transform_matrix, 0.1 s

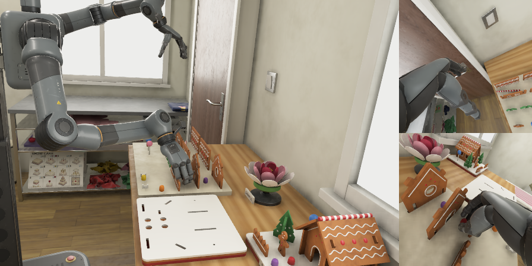R 489 -403 36, 27 0 -96, -1 -100 0, 15, tips 17 31 124, 25 62 125, 6 62 125, -13 40 66. L 606 36 428, 0 0 -100, -100 0 0, 96, tips 17 13 122, 29 -106 123, 6 -107 125, -18 -107 121. Base. Camera 28 -1312 513, 46 84 -29, 88 -46 8
right matrix: 0.964 -0.005 0.266 0.489 -0.005 -1.000 -0.001 -0.403 0.266 -0.001 -0.964 0.036; gripper: 0.015; thumb: 0.017 0.031 0.124; index: 0.025 0.062 0.125; middle: 0.006 0.062 0.125; ring: -0.013 0.040 0.066
left matrix: 0.000 -1.000 0.000 0.606 -1.000 0.000 0.000 0.036 0.000 0.000 -1.000 0.428; gripper: 0.096; thumb: 0.017 0.013 0.122; index: 0.029 -0.106 0.123; middle: 0.006 -0.107 0.125; ring: -0.018 -0.107 0.121
base: 0.000 0.000 0.000

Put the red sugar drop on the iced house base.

right matrix: 0.964 -0.005 0.267 0.489 -0.005 -1.000 -0.001 -0.404 0.267 -0.001 -0.964 0.037; gripper: 0.007; thumb: 0.017 0.035 0.124; index: 0.024 0.057 0.125; middle: 0.006 0.058 0.125; ring: -0.013 0.040 0.067
left matrix: 0.000 -1.000 0.000 0.606 -1.000 0.000 0.000 0.036 0.000 0.000 -1.000 0.429
